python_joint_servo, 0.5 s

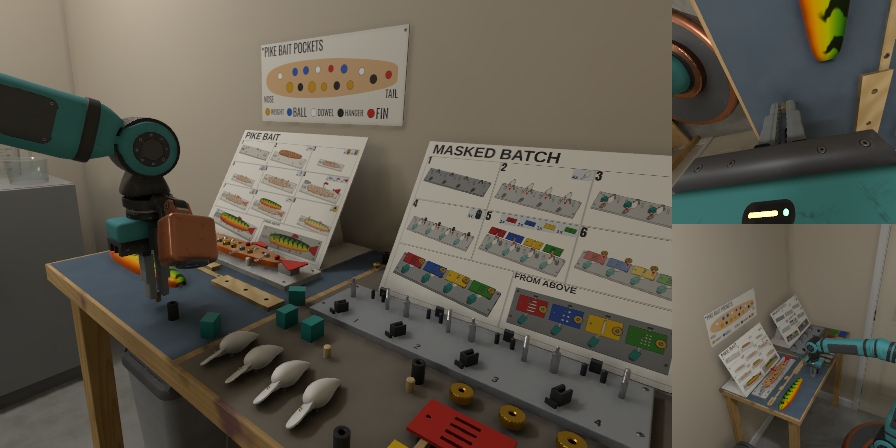R joints 56 -7 115 0 72 80, 345 -424 30, 1 0 -100, 69 -73 0, 9. Base. Camera -267 -637 300, 96 -11 -26, -11 -99 3
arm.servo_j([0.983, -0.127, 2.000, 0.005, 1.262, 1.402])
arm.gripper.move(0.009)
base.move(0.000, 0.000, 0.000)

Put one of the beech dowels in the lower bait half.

arm.servo_j([0.848, -0.019, 1.821, 0.004, 1.332, 1.537])
arm.gripper.move(0.000)
